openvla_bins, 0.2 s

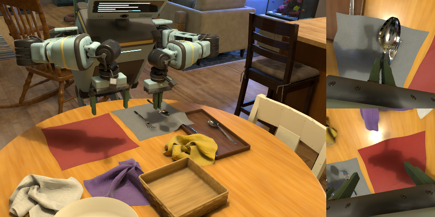R -190 -3 1155, -5 88 47, -86 20 -47, 110. L -25 -12 1376, -5 89 46, -86 20 -46, 6. Base. Camera 717, 5 -88 -47

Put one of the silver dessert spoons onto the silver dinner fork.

128 128 128 128 128 128 255 100 133 136 128 128 128 0 128 128 128
